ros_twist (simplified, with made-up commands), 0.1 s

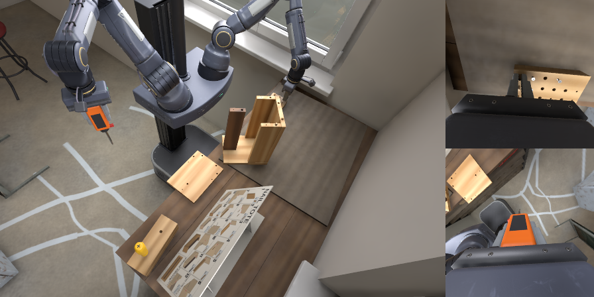R 102 -500 354, 0 0 -100, -50 -86 0, 42. L 433 289 69, 0 0 -100, 8 -100 0, 6. Base. Camera 653 -681 970, -26 47 -84, 79 60 9

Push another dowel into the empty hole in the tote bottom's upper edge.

right_twist: {linear: {x: 0.000, y: 0.000, z: 0.000}, angular: {x: 0.00, y: 0.00, z: 0.00}}
right_gripper: {position: 0.032}
left_twist: {linear: {x: 0.006, y: -0.007, z: 0.103}, angular: {x: 0.00, y: 0.00, z: 0.00}}
left_gripper: {position: 0.000}
cmd_vel: {linear: {x: 0.000, y: 0.000}, angular: {z: 0.00}}
